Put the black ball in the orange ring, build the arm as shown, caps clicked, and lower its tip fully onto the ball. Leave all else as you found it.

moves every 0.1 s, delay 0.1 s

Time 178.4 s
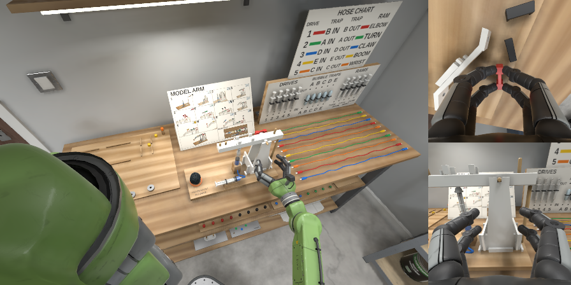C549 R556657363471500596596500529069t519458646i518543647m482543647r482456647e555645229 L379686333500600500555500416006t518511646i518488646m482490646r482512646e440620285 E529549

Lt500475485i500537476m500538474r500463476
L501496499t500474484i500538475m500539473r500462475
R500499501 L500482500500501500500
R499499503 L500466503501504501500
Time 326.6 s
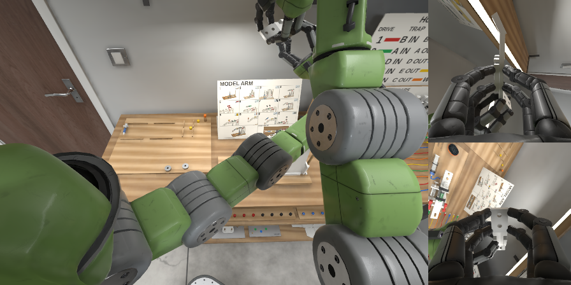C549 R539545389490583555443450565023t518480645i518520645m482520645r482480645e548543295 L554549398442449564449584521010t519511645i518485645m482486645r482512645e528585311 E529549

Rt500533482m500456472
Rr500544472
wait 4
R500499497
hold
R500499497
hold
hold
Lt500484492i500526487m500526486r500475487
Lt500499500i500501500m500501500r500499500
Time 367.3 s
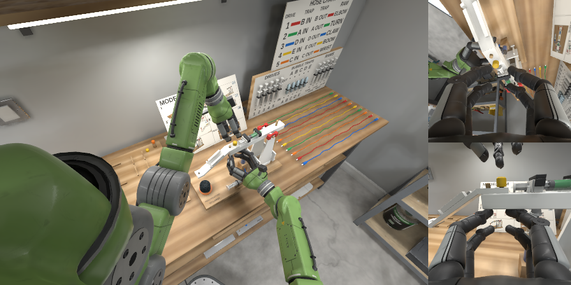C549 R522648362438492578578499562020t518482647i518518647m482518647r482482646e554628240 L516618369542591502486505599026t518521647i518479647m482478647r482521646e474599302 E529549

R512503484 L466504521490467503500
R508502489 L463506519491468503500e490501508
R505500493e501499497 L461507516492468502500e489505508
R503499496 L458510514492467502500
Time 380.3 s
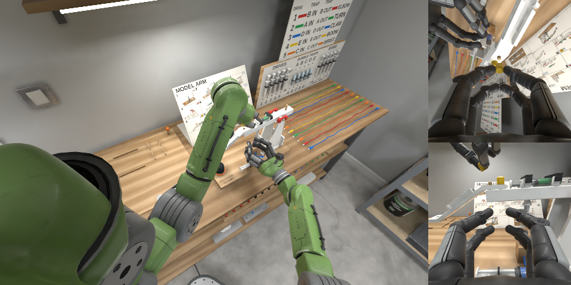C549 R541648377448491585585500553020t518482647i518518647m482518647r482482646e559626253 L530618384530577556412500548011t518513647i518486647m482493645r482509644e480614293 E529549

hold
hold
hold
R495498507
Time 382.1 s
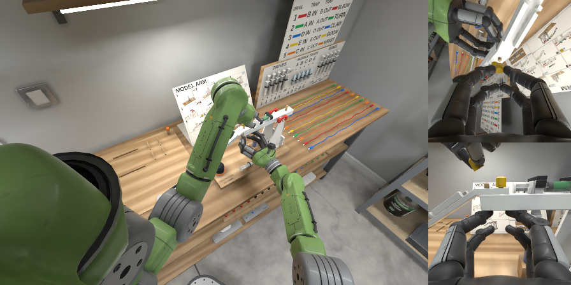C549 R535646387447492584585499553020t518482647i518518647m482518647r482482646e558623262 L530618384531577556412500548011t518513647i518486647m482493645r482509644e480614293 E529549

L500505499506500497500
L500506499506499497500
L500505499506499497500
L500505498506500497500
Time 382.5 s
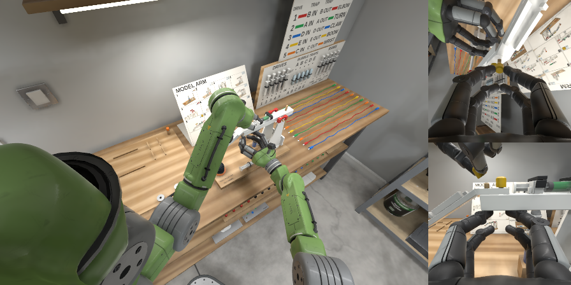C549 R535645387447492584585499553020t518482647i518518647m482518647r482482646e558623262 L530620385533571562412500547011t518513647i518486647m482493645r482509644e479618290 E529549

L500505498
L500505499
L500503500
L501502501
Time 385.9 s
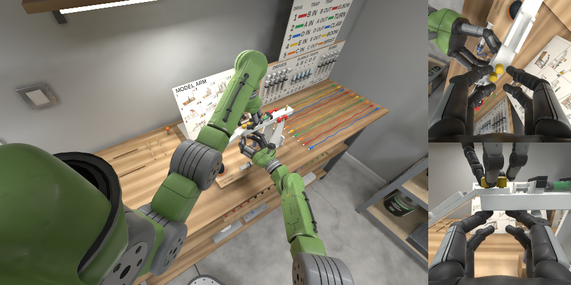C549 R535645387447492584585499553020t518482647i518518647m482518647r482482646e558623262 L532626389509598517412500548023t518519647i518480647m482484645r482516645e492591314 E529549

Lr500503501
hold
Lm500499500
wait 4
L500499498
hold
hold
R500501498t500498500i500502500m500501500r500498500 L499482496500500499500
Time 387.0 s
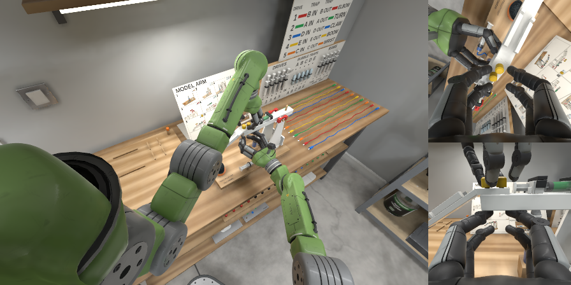C549 R535645387447492584585499553020t518482647i518518647m482518647r482482646e558623262 L532626389509598518412500547025t518520647i518479647m482480647r482520647e492591314 E529549

R502503495t500493500i500508500m500507500r500493500 L499466496499498496500
R507503486t500487500i500515500m500512500r500487500e502500492 L502466502498494487500
R512504478499500501500t500484500i500517500m500517500r500483500 L506474510497490478500
R512502474494497506500t500486500i500514500m500515500r500485500 L507475515496488473500
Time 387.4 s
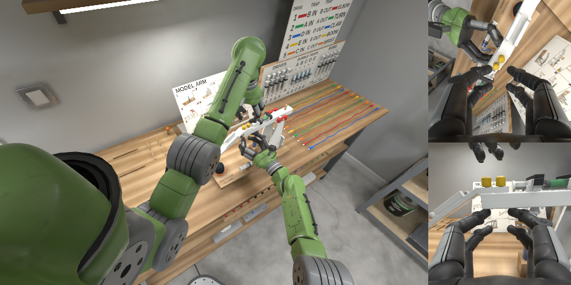C549 R536648384447492584585499553033t518475647i518525647m482524647r482476647e558624260 L533616389517597517410508544025t518520647i518479647m482480647r482520647e490586314 E529549

R510500473489495512500 L505474517496488472500
R505494479484493518500 L503469517496489472500
R501491485480491521500e503495498 L500464516496489471500e481502510
R499488490478491522500 L495459516496489471500
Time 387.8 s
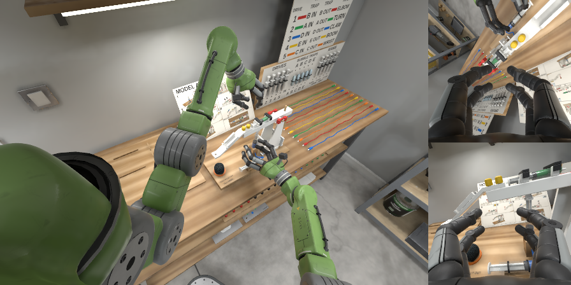C549 R541648374443496582580521557060t518462647i518538647m482538647r482462647e560624252 L536605396551584517415546527025t518520647i518479647m482480647r482520647e482585319 E529549

R499487492478492522500 L491456516496490471500
R499486495478492522500 L487452514496491472500
R499487497477491522500e507490513 L483452512495491473500
R500486500477491522500 L483457509496493476500
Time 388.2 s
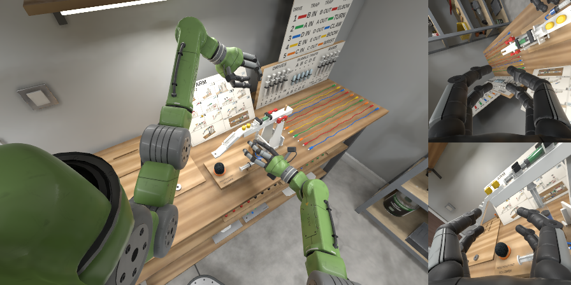C549 R540643371433501575559563551061t518462647i518538647m482538647r482462646e562619253 L534585403578558523439578511025t518520647i518479647m482480647r482520647e474584321 E529549

R501487502477492522500 L484466506498495481500
R502487503477492521500 L490478503499497488500
R502488503477491520500 L496490500
R502488504478492518500 L500496499500500498500
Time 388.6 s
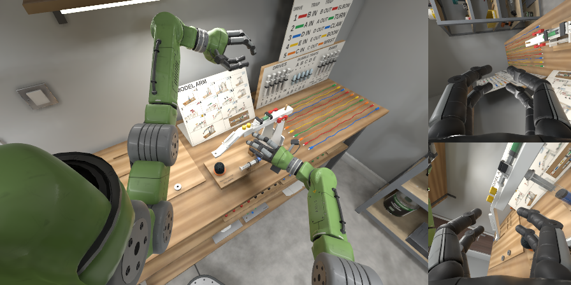C549 R540637372424502565528592529061t518462647i518538647m482538647r482462646e565613260 L528569407589536527462593503025t518520647i518479647m482480647r482520647e468583322 E529549

R501490503480493516500 L501498498
R501493501486495510500
R501496500493498505500
hold
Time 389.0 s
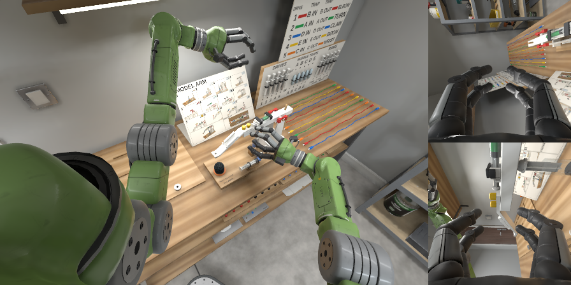C549 R540633373417501556504600503061t518462647i518538647m482538647r482462646e569607268 L527568407590534527464593503025t518520647i518479647m482480647r482520647e467583321 E529549

R500498498
R500498498500499500500
hold
Re498524494
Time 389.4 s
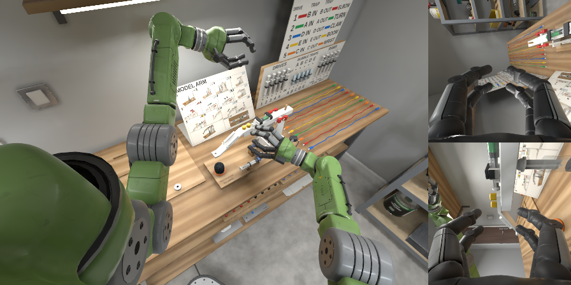C549 R540633373417501555502600500061t518462647i518538647m482538647r482462646e569607269 L527568407590534527464593503025t518520647i518479647m482480647r482520647e468583322 E529549

Re497525493
hold
hold
R488501507501500499500
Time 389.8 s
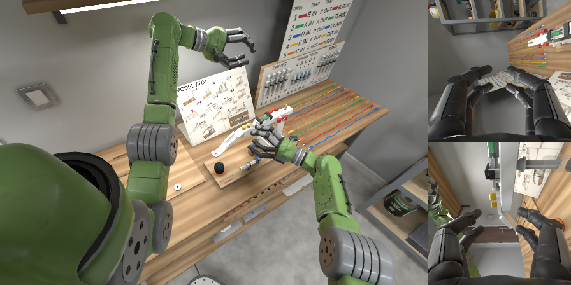C549 R540633373416501555502600500061t518462647i518538647m482538647r482462646e569607269 L527568407590534527464593503025t518520647i518479647m482480647r482520647e467583322 E529549

R478502515502500498500
R476501515
R480500512
R489500506500500500500
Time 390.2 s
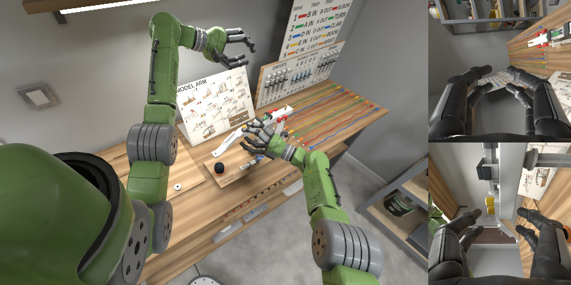C549 R532634379416502555503600502061t518462647i518538647m482538647r482462646e567606274 L527568407590534527464593503025t518520647i518479647m482480647r482520647e468583322 E529549

R497499500
hold
hold
hold
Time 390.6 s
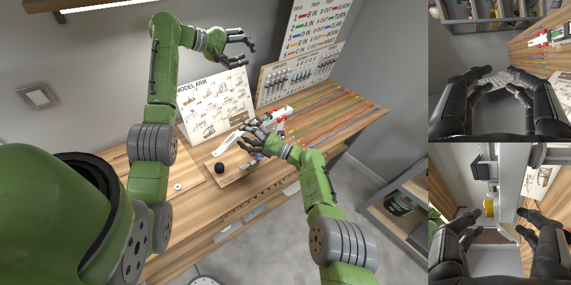C549 R530634380416502554503600502061t518461647i518538647m482538647r482462646e566606275 L527568407590534527464593503025t518520647i518479647m482480647r482520647e468583322 E529549

hold
Rt500506500i500494500m500494500r500506500
R500499498t500511500i500489500m500489500r500511500
Rt500512500i500488500m500488500r500512500
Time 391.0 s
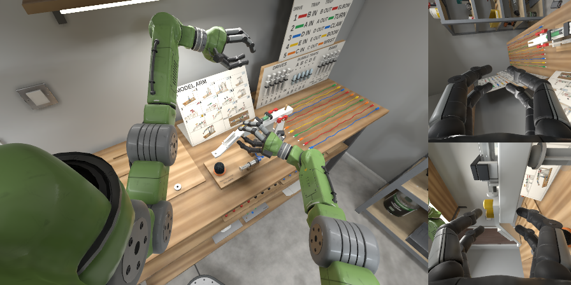C549 R530634381416502555503600502055t518464647i518536647m482536647r482464647e566606275 L527568407590534527464593503025t518520647i518479647m482480647r482520647e468583321 E529549

Rt500505499i500492499m500492499r500507499
Rt500516495i500477493m500477493r500522493
Rt500528488i500460482m500464483r500536483
Rt500532486i500455477m500463480r500538480
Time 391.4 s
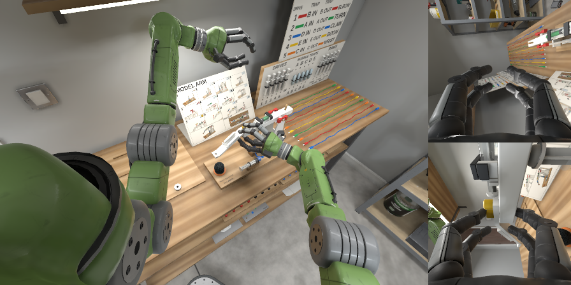C549 R530634380416502555503600502041t518472646i518529646m482517644r482482643e566606275 L527568407590534527464593503025t518520647i518479647m482480647r482520647e468583322 E529549

Rt500529489i500462483m500479490r500518492
Rt500524491i500467487m500485493r500508498
Rt500521493i500472490m500489496r500503500
Rt500518495i500476492m500493497r500499501
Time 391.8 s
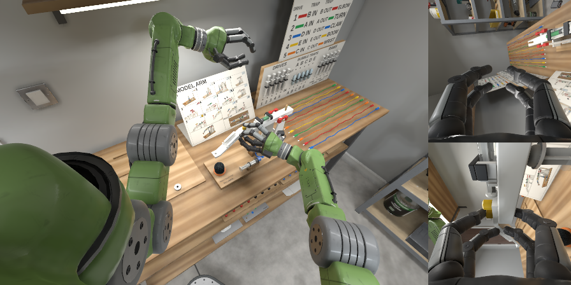C549 R530634380416502555503600502040t518472646i518527646m482514643r482493640e566606275 L527568407590534527464593503025t518520647i518479647m482480647r482520647e468583321 E529549

Rt500516495i500478493m500496498r500497502
Rt500514496i500481494m500498499r500495502
Rt500513496i500482495m500500501r500495502
Ri500483495m500501500
Rt500509498i500488497r500499500
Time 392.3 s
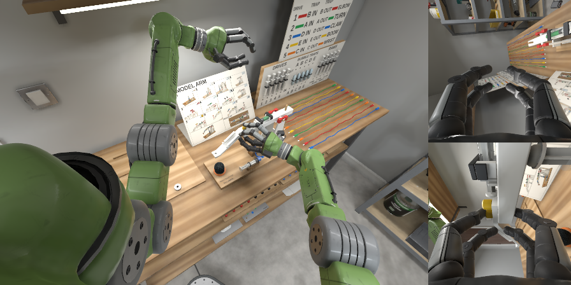C549 R530634380416502555503600502040t518471646i518528646m482515643r482488642e566606275 L527568407590534527464593503025t518520647i518479647m482480647r482520647e468583322 E529549

Rt500503499i500496499m500499499r500502499
Rt500499500i500501500m500499500r500502499
Rt500498500m500501500r500500499
Rt500498500i500501500r500498500
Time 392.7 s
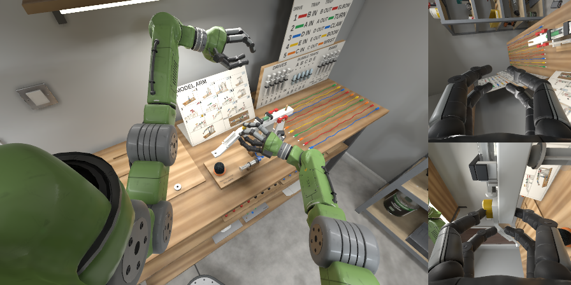C549 R530634380416502555503600502043t518470646i518529646m482515643r482488642e566606275 L527568407590534527464593503025t518520647i518479647m482480647r482520647e468583321 E529549

Rt500498500i500502500m500502500r500497501
Rt500494500i500506500m500510501r500490502
Rt500494500i500509500m500519502r500481504
Rt500496500i500506500m500517502r500481503
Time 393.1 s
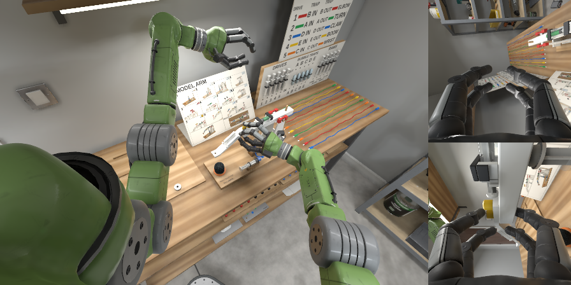C549 R530634380416502555503600502049t518467646i518532646m482519643r482485642e566606275 L527568407590534527464593503025t518520647i518479647m482480647r482520647e468583321 E529549

Rt500499500i500502500m500511502r500486502
Ri500499500r500493501
Rm500502501r500496501
hold
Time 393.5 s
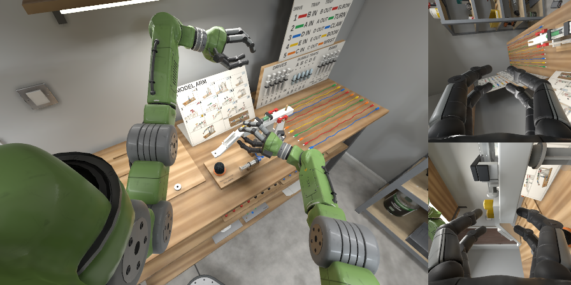C549 R530634380416502555503600502058t518463646i518537646m482535646r482466646e566606275 L527568407590534527464593503025t518520647i518479647m482480647r482520647e468583322 E529549

hold
R505499501t500498500i500502500m500503500r500497500
R509498503500500501500
R511499505499500501500
R510499505499500501500
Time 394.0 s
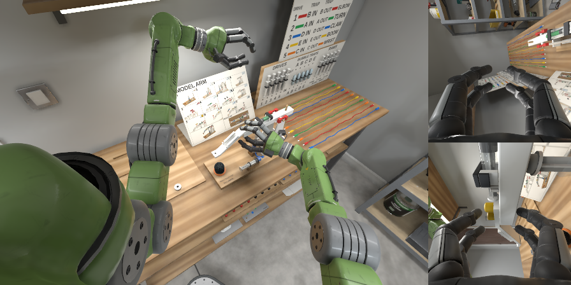C549 R532634382416501554503600502060t518462646i518538646m482538646r482463646e567606277 L527568407590534527464593503025t518520647i518479647m482480647r482520647e468583322 E529549

hold
hold
hold
hold
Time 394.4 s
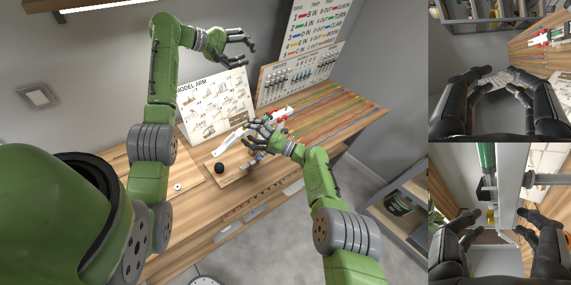C549 R534634383416501554502600501061t518461646i518539646m482539646r482462646e568604279 L527568407590534527464593503025t518520647i518479647m482480647r482520647e467583321 E529549

R501499498
hold
Rt500505500i500494500m500494500r500506500
Rt500511500i500489500m500489500r500511500
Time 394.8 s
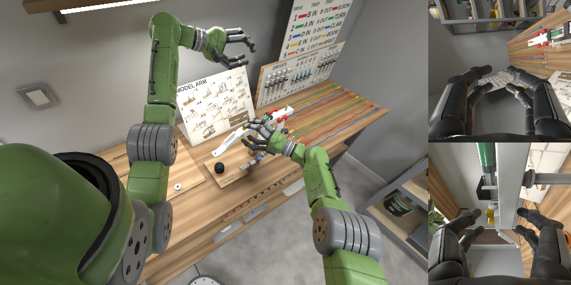C549 R534634383416501554502600501061t518461646i518539646m482539646r482462646e568604279 L527568407590534527464593503025t518520647i518479647m482480647r482520647e468583322 E529549

Rt500512500i500488500m500488500r500512500
Rt500504499i500494499m500494499r500506499
Rt500514496i500478494m500478494r500521494
Rt500528489i500461483m500462483r500536483
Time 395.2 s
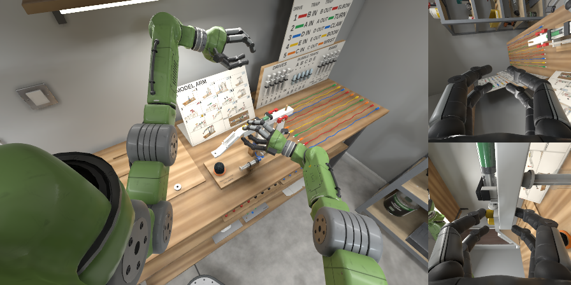C549 R534634383416501554502600501044t519470647i518530647m482530646r482473646e568604279 L527568407590534527464593503025t518520647i518479647m482480647r482520647e467583321 E529549

Rt500537483i500453474m500454475r500543475
Rt500537483i500456476m500458477r500535480
Rt500536484i500457477m500459478r500533482
Rt500534485m500459479r500531483
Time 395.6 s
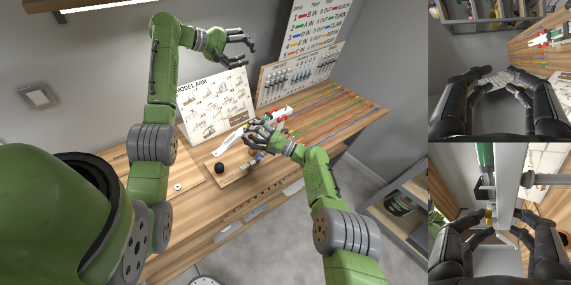C549 R534634383416501554502600501039t519471645i518526645m482525645r482483642e568604279 L527568407590534527464593503025t518520647i518479647m482480647r482520647e467583321 E529549

Rt499534486i500458478
Rm500460480r500531484
hold
Rt500533486r500530484
Ri500459479
Rm500461480r500530484
Rt500534485
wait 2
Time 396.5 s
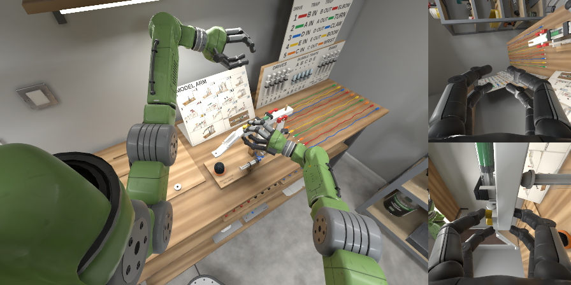C549 R534634383416501554502600501039t519471645i518526645m482525645r482483643e568604279 L527568407590534527464593503025t518520647i518479647m482480647r482520647e468583321 E529549

hold
hold
hold
hold
hold
hold
hold
hold
hold
hold
Ri500458478
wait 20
Rr501530484
Ri501458478r501530484
Ri501458478r501530484
Ri501458478r501530484
Ri501458478r501530484
Ri501458478r501530484
Ri501458478r501530484
Ri501458478m501461481r501530484
Ri501458478m501461481r501530484
R500498497i501458478m501461481r501530484
Ri501458478r501530484
Ri501458478m501461481r501530485
Ri501458479m501461481r501530485
Ri501458479m501461481r501530485
Ri501458478m501461481r501530484
Rt500518495i500477492m500479493r500516494
Rt500499500i500499500m500499500r500501500
